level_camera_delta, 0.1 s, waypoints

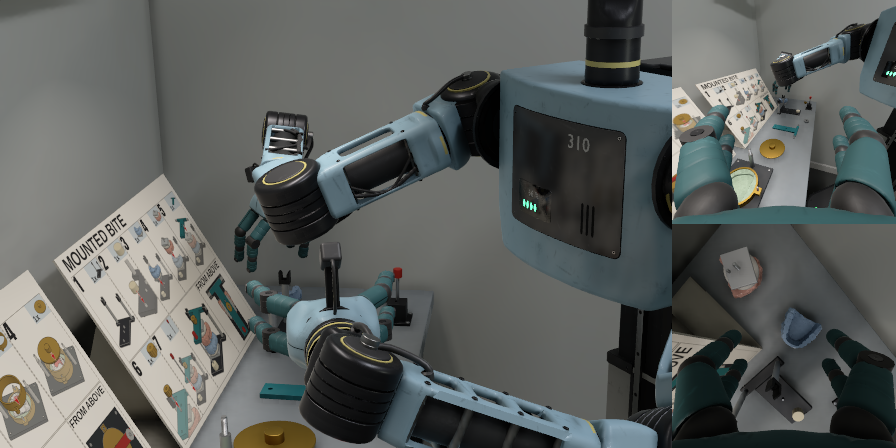R -127 564 1636, -16 97 19, 79 1 62, 88, tips 19 -52 131, 19 52 131, -19 53 131, -19 -51 131. L -26 380 946, -12 7 99, 99 0 12, 112, tips 19 66 131, 19 -66 131, -19 -66 131, -19 66 131. Base. Camera 679, -1 30 95, 100 3 0

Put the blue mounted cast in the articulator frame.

R504517515490528493499t500500500i500500500m500500500r500500500 L500500500500500500500 B500499500
